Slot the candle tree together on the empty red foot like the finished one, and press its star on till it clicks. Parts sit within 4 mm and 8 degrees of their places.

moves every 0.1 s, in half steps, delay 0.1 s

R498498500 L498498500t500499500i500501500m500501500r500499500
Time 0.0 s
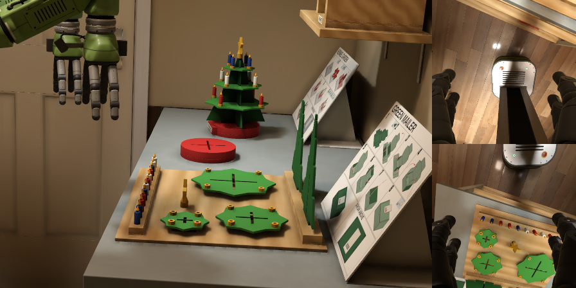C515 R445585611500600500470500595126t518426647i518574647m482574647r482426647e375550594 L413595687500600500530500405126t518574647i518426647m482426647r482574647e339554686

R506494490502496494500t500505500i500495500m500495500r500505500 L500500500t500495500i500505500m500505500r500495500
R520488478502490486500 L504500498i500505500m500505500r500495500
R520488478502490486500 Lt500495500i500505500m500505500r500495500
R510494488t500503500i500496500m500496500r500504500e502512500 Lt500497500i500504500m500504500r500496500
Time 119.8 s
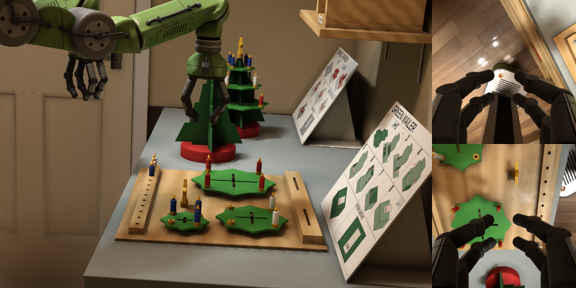C515 R497600658500600499400500501025t518479647i518520647m482520647r482480647e436550613 L420600715499600500579501439026t518521646i518479647m482479647r482521647e357557675

R430562534
R430564534502500500500
R430564534
R432560532
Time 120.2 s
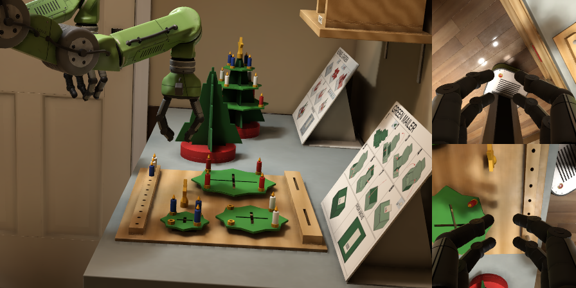C515 R482613665500600499400500501025t518479647i518520647m482520647r482480647e427558612 L420600715499600500579501439026t518521646i518479647m482479647r482521647e357557675

R438554530
R450544524
R466530514
R484514506
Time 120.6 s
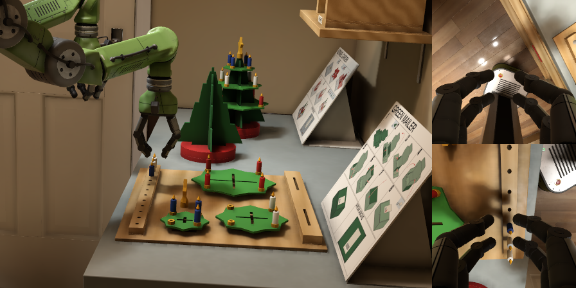C515 R470625672500600499400500501025t518479647i518520647m482520647r482480647e420564613 L420600715499600500579501439026t518521646i518479647m482479647r482521647e357557675

hold
R498498498
hold
R498502498t500501500
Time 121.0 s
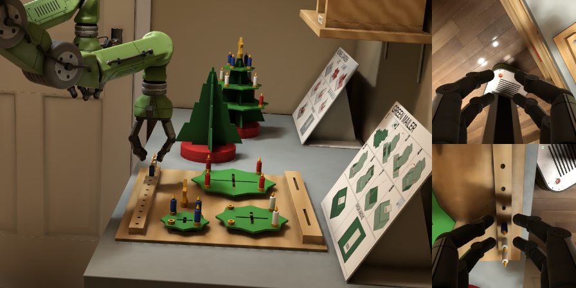C515 R468627673500600500400500501025t518479647i518520647m482520647r482480647e419565613 L420600715499600500579501439026t518521646i518479647m482479647r482521647e357557675

R500518500
R500536500t500503500i500497500m500497500r500503500
R500544498t500504499i500495499m500495499r500505499
R498542498t500502500i500498500m500498500r500502500
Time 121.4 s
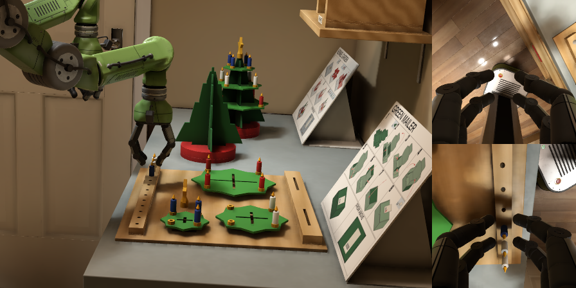C515 R468631673500600499400500501023t518481647i518520647m482520647r482480647e420566613 L420600715499600500579501439026t518521646i518479647m482479647r482521647e357557675

R498526498i500499500m500499500r500501500
R498506498502500498500
hold
R498498498t500503500i500497500m500497500r500502500
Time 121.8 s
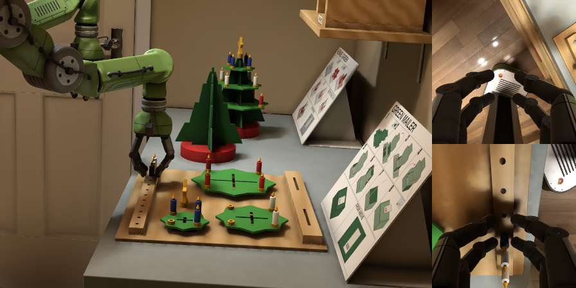C515 R468637673500600500400500501019t518483647i518517647m482517647r482483646e420567613 L420600715499600500579501439026t518521646i518479647m482479647r482521647e357557675

Rt500505500i500495500m500495500r500505500
Rt500505500i500495500m500495500
Rt500505500i500495500m500495500r500505500
Rt500505500i500495500m500498500r500505500
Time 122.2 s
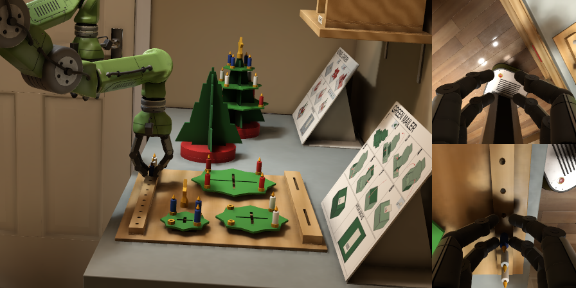C515 R468637673500600500400500501011t518487647i518513647m482514647r482486647e419567613 L420600715499600500579501439026t518521646i518479647m482479647r482521647e357557675

Rt500505500i500495500m500500499r500500499
Rt500505500i500495500r500500499
Rt500505500i500495500
Rt500503498i500496498m500493498r500507498
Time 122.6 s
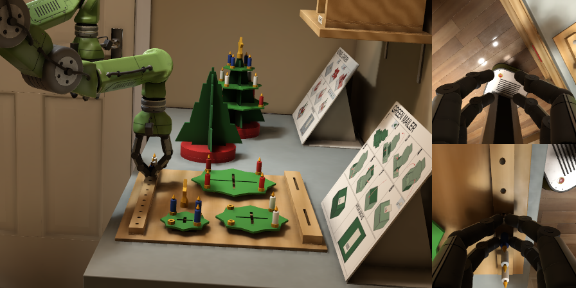C515 R468637673500600500400500501000t518493647i518508647m482514647r482487647e419567612 L420600715499600500579501439026t518521646i518479647m482479647r482521647e357557675

R500490498t500504497i500493496m500491497r500510497
R500480498t500501498i500496497m500493498r500507498
R500468498
R500458490t500502499
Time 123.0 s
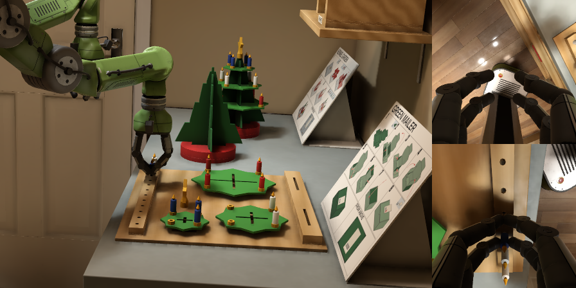C515 R468635673500600500400500501000t518494646i518506646m482513646r482488646e419567612 L420600715499600500579501439026t518521646i518479647m482479647r482521647e357557675

R512458460500506500500
R524468426500514500500
R532472404500518500500
R536472396500520500500
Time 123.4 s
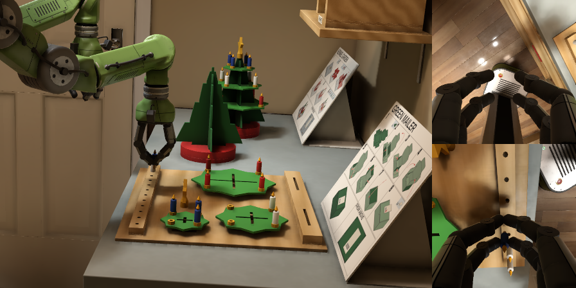C515 R470628665501600501400500505000t518493646i518507646m482513646r482488646e418567607 L420600715499600500579501439026t518521646i518479647m482479647r482521647e357557675

R536474392500520500500
R534474392500520500500
R532474392498520500500
R530474392498520500500
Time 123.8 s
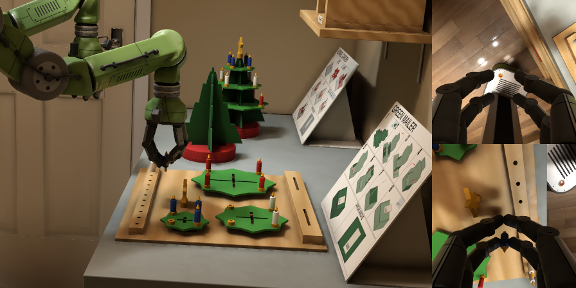C515 R478622643501600502402500520000t518493646i518507646m482513646r482488646e415568597 L420600714499600500579501439026t518521646i518479647m482479647r482521647e357557675

R528476390498518500500
R525482388498518500500
R517498388498520500500
R506518392498520500500
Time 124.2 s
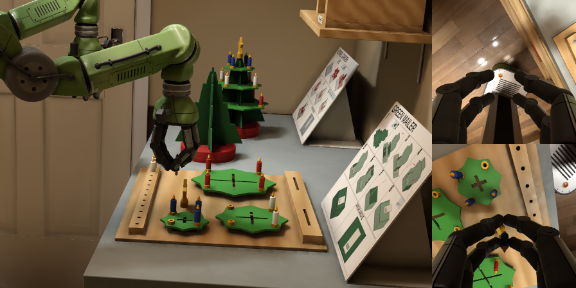C515 R484617620501600502406500533000t518493646i518507646m482513646r482488646e413567590 L420600715499600500579501439026t518521646i518479647m482479647r482521647e357557675

R494542400498520500500
R486556414498518500500
R484554438500514500500
R486540460500510498500
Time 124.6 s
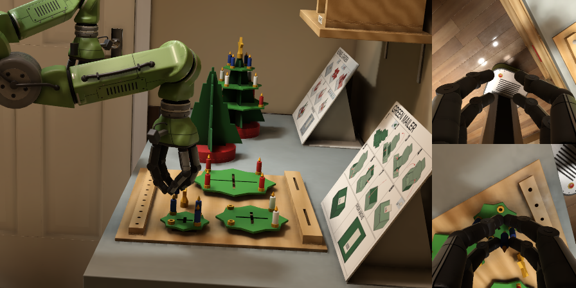C515 R484624599501600502411500546000t518493646i518507646m482513646r482488646e408570585 L420600714499600500579501439026t518521646i518479647m482479647r482521647e357557675

R490520480
R496506492498502500500
hold
hold
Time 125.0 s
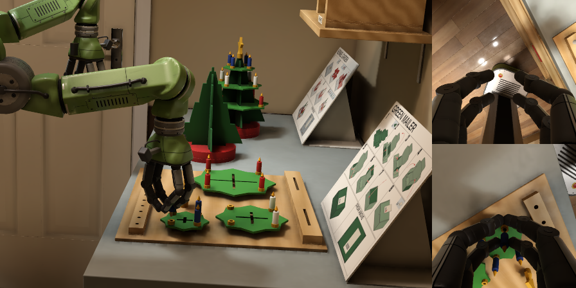C515 R482630593501600502414500550000t518493646i518507646m482513646r482488646e405571584 L420600714499600500579501439026t518521646i518479647m482479647r482521647e357557675

hold
R498504502498500500500
R498512504496500500500
R498514502
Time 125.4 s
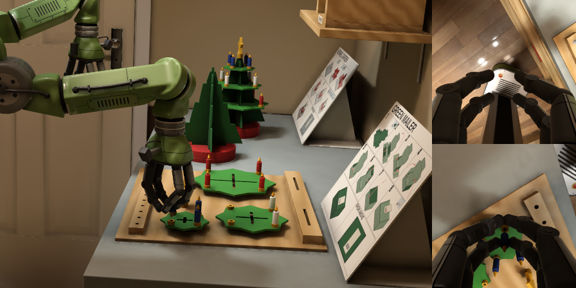C515 R482630594501600501414500551000t518493646i518507646m482513646r482488646e405571584 L420600714499600500579501439026t518521646i518479647m482479647r482521647e357557675

R498510500
R498510500
R498510500
hold
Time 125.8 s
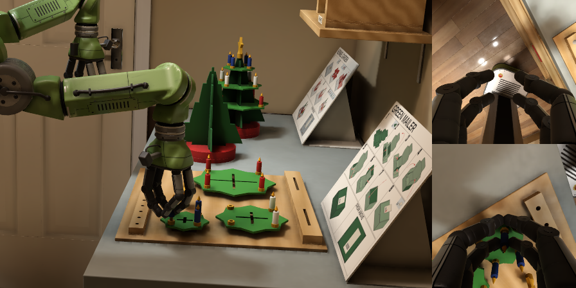C515 R482633594501600499414501551000t518493646i518507646m482513646r482488646e405572584 L420600715499600500579501439026t518521646i518479647m482479647r482521647e357557675

hold
hold
R498500500t500501499i500498499m500495498r500505498
R498502500t500495500i500504500m500500499r500500499
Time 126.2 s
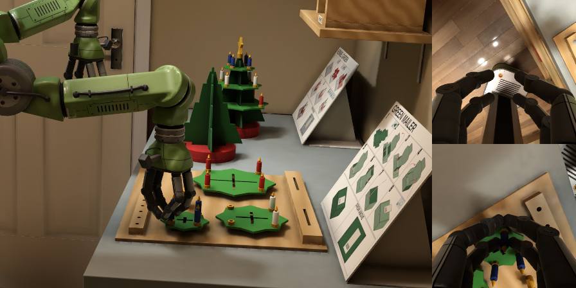C515 R482634594501600499414501551000t518493646i518507646m482513646r482488646e405572584 L420600714499600500579501439026t518521646i518479647m482479647r482521647e357557675

R498502500t500490501i500510501m500504500r500495500
R498502498t500489501i500512501m500506500r500493500
R498500498
R500494500t500496500
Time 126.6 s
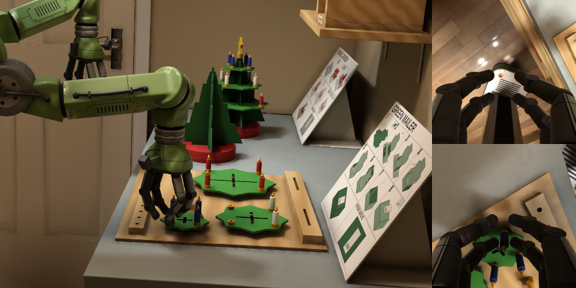C515 R482635594501600499414501551017t518483647i518516647m482517646r482483646e405573584 L420600715499600500579501439026t518521646i518479647m482479647r482521647e357557675

R498476500e500490500
R498460504t500499500i500501500e500482500 Le500500500
R496454526500496500500
R492456550498492500500
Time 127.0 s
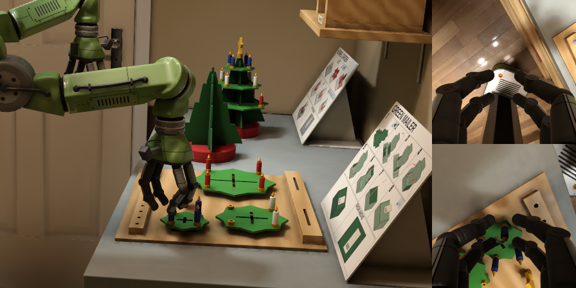C515 R482629595501600499414501550022t518481647i518519647m482519646r482481646e405571584 L420600714499600500579501439026t518521646i518479647m482479647r482521647e357557675

R490458576500486500500
R490466594500484500500
R490478602500482502500
R488488604502482502500t500499500i500501500m500501500
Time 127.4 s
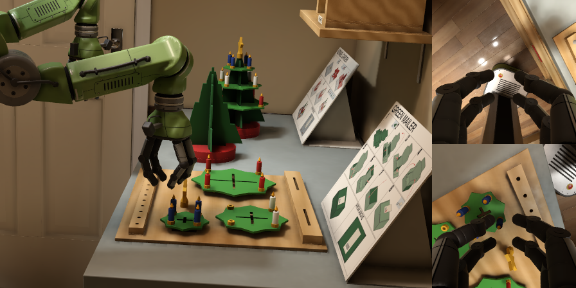C515 R481621612501600498409502541023t518481647i518519647m482519646r482481646e407568586 L420600714499600500579501439026t518521646i518479647m482479647r482521647e357557675

R488500604502482500500
R484508602502482500500
R482510604502482502500
R482510604502482502500
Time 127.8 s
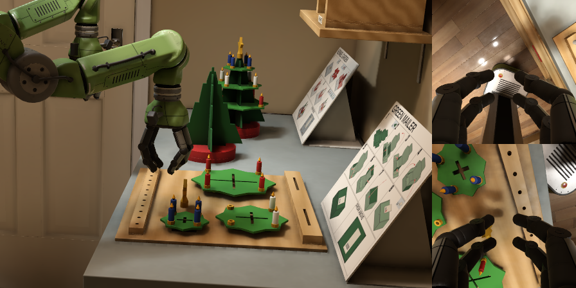C515 R478622634501600499404501529024t518480647i518520647m482520646r482481646e412568593 L420600715499600500579501439026t518521646i518479647m482479647r482521647e357557675

R480508602502482500500
R478508602504482500500r500499500
R476510602504482500500
R476512600502484500500
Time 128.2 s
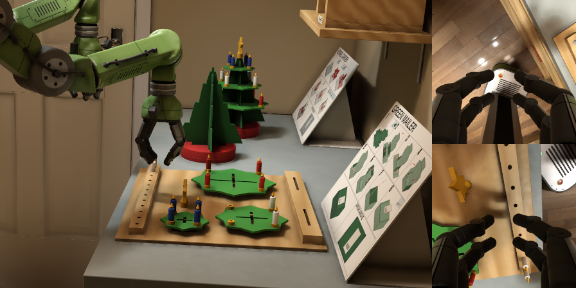C515 R474624657500600499401500515024t518480647i518520647m482520646r482480646e417567603 L420600715499600500579501439026t518521646i518479647m482479647r482521647e357557675

R476512598502484500500
R476510590502484500500
R480508570502486500500
R488506548502490500500
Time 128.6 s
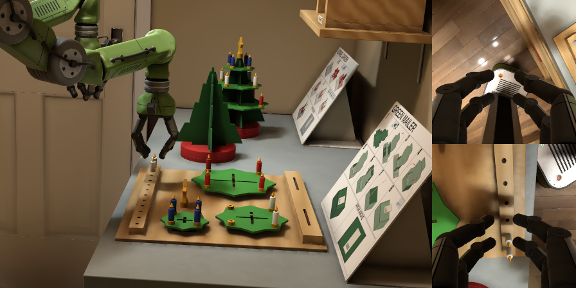C515 R469626677500600499400500503024t518480647i518520647m482520646r482480646e421564615 L420600715499600500579501439026t518521646i518479647m482479647r482521647e357557675

R494502524
hold
hold
R500500496
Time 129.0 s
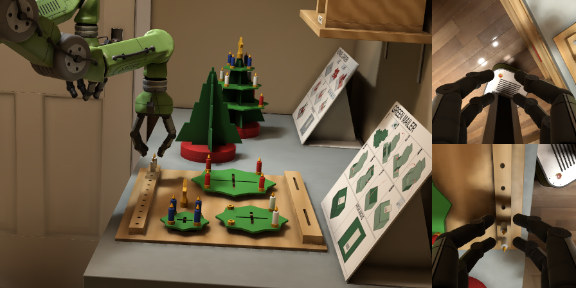C515 R468627682500600499400500500024t518480647i518520647m482520646r482480646e422562620 L420600715499600500579501439026t518521646i518479647m482479647r482521647e357557675

R500502496
R500512498
R500524498502500502500t500501500i500499500m500499500r500501500
R500532496t500504499i500494499m500495499r500505499
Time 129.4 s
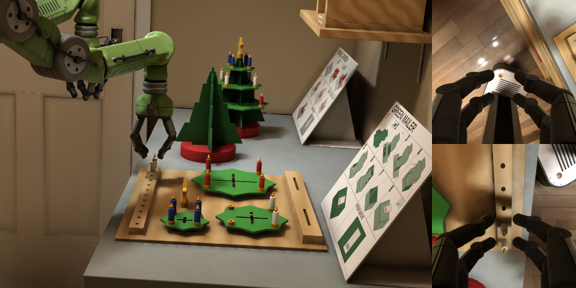C515 R468629682500600500400500500024t518480647i518520647m482520646r482480646e422562619 L420600715499600500579501439026t518521646i518479647m482479647r482521647e357557675

R500534498t500502500i500497500m500498500r500502500
R500530498t500502499i500496499m500497499r500503499
R498524498t500505498i500493497m500494498r500506498
R500514498t500501500i500498500m500499500r500501500
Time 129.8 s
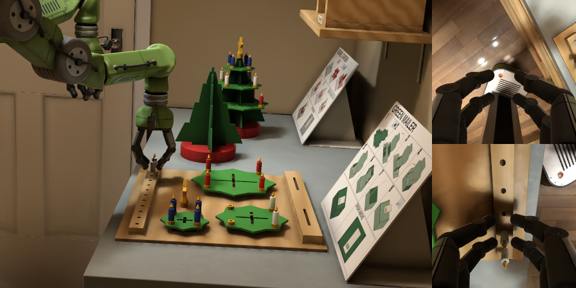C515 R468636682499600500400499500017t518483646i518516646m482517646r482483646e423563620 L420600715499600500579501439026t518521646i518479647m482479647r482521647e357557675

Rt500503500i500495499m500495499r500505499
Rt500497502i500505502m500503502r500497502
Rt500500501i500500501m500501501r500500501
Rt500504500i500498501m500503501r500502501
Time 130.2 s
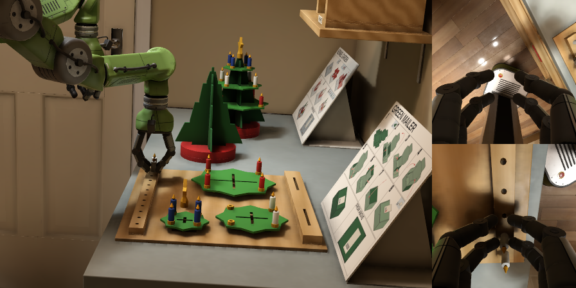C515 R468637682499600500400499500014t518484646i518514646m482515646r482485646e423564620 L420600715499600500579501439026t518521646i518479647m482479647r482521647e357557675

R498498498t500505500r500504500
Rt500505500i500495500r500505500
Rt500504500i500495500r500505500
Rt500505500i500495500r500505500
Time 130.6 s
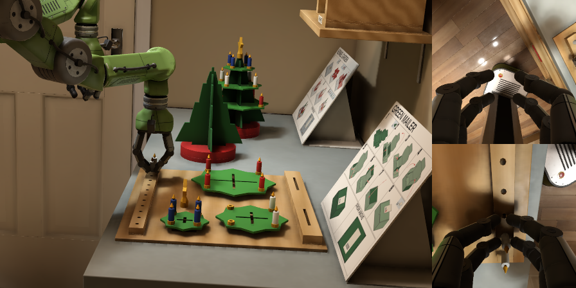C515 R468637682499600500400499500005t518489647i518510647m482517646r482489646e423564620 L420600715499600500579501439026t518521646i518479647m482479647r482521647e357557675

Rt500505500i500495500r500502500
Rt500505500i500496500r500499500
R498498498t500502499i500496498m500495499r500505498
R498490498i500495497m500494498
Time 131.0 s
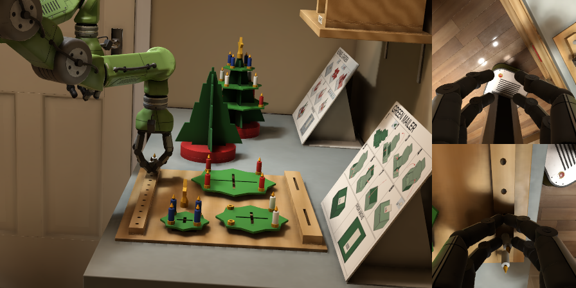C515 R468637682499600500400499500000t518494647i518507647m482518647r482490647e423564620 L420600715499600500579501439026t518521646i518479647m482479647r482521647e357557675

R500482498t500501498r500506498
R500470498t500504499i500494498m500493499r500507498
R502462492t500504499m500494499
R520464472r500507498
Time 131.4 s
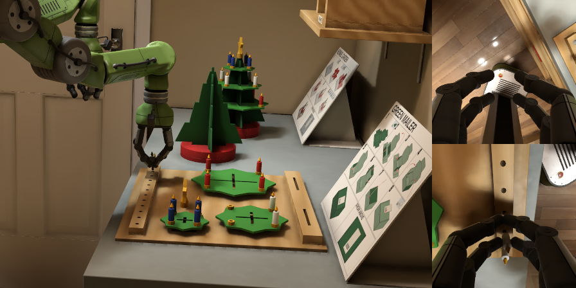C515 R468633682500600501400500500000t518493647i518506646m482516647r482491647e423563619 L420600715499600500579501439026t518521646i518479647m482479647r482521647e357557675

R540472448m500494498
R554478430
R560480422
R562482418
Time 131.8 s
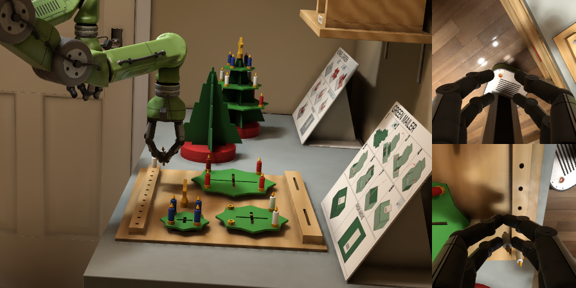C515 R477627670499600501400499500000t518493647i518506647m482516647r482491647e424563614 L420600715499600500579501439026t518521646i518479647m482479647r482521647e357557675

R562480418t500503498i500495498
R564482418498500498500
R562488418
R560496418
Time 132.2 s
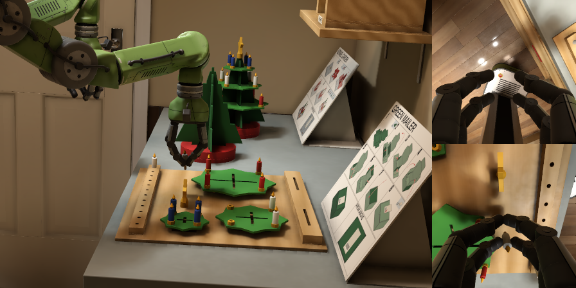C515 R491624653500600501400500500000t518493646i518506647m482516647r482491647e428563608 L420600715499600500579501439026t518521646i518479647m482479647r482521647e357557675

R560504418
R560512416t500503499i500496498
R558518416
R556520420
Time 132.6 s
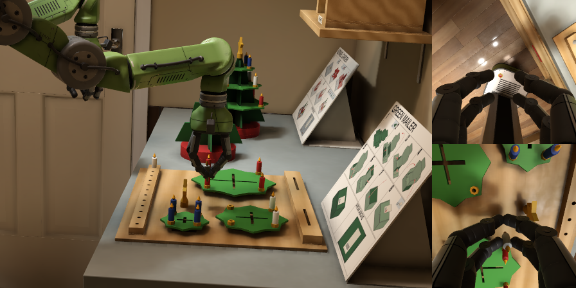C515 R504625635499600501400499500000t518493646i518506647m482516647r482491647e434562602 L420600715499600500579501439026t518521646i518479647m482479647r482521647e357557675

R552520426
R540516442
R526510462
R512504482t500502498
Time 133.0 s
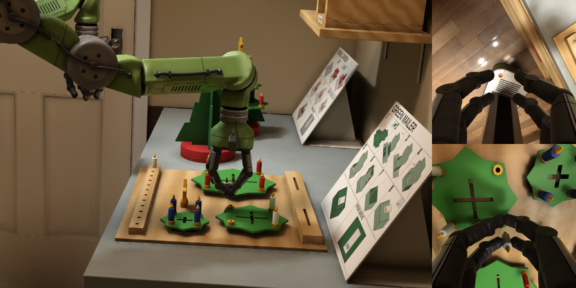C515 R515630621499600500400499500000t518493646i518506646m482516647r482491647e441560598 L420600714499600500579501439026t518521646i518479647m482479647r482521647e357557675

hold
R496498500
hold
R498498500t500503499
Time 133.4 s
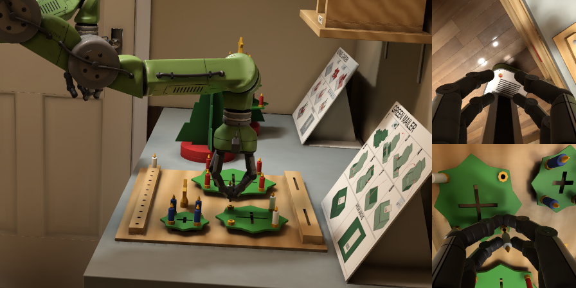C515 R516630620500600500400500500000t518493646i518505646m482516647r482491647e442560597 L420600715499600500579501439026t518521646i518479647m482479647r482521647e357557675

hold
R498500498500502500500
R498504498500506502500
R498506498500510506500
R500506498500512506500
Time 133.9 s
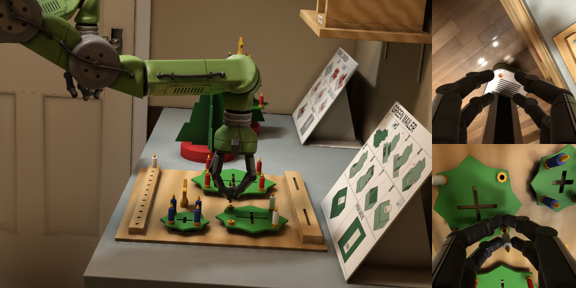C515 R516631619499600500400499503000t518493646i518505646m482516647r482491647e442560597 L420600714499600500579501439026t518521646i518479647m482479647r482521647e357557675

R500506498500512506500
R498508496500512506500
R498506496500512504500
R500504496500512504500
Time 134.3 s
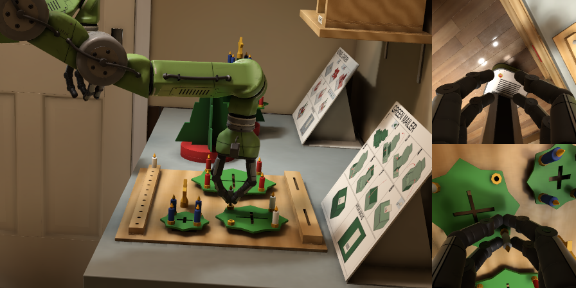C515 R516633619494600500401494512000t518493646i518505646m482516647r482491647e446559597 L420600715499600500579501439026t518521646i518479647m482479647r482521647e357557675

R498508498500510504500
R498510498i500497498
R498512498
R498512500t500502499
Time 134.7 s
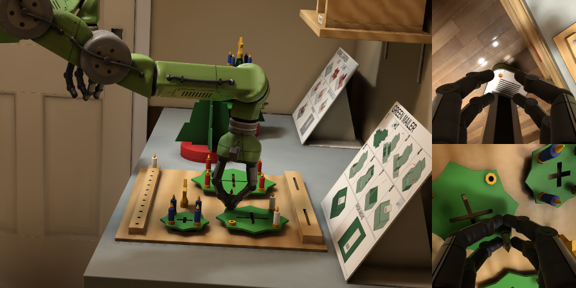C515 R516635619492600501402492518000t518493646i518506646m482516647r482491647e448558597 L420600714499600500579501439026t518521646i518479647m482479647r482521647e357557675

R498508500
hold
R498500500500500500500
R498498500
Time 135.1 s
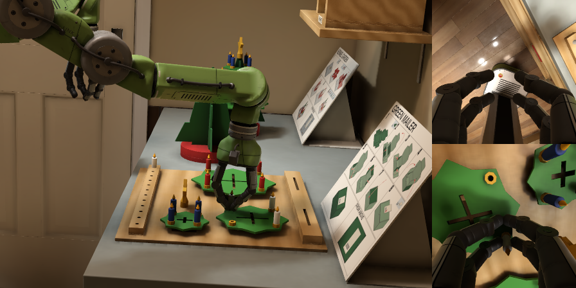C515 R516636619492600501402492518000t518493646i518506646m482516647r482491647e448558597 L420600714499600500579501439026t518521646i518479647m482479647r482521647e357557675

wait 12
Rt500503499
hold
hold
hold
Rt500502499
hold
hold
hold
R498500500i500497499
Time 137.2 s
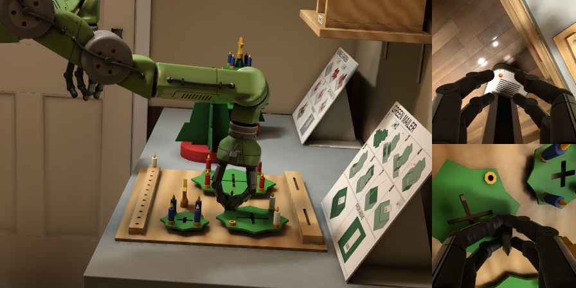C515 R516636619492600501402492518000t518493646i518506646m482516647r482491647e448558598 L420600714499600500579501439026t518521646i518479647m482479647r482521647e357557675

R498502500t500498500i500502500m500496499r500502498
R498502498t500491500i500510500m500500499r500495499
R498502498t500487501i500514501m500503500r500490500
R498498500r500490500
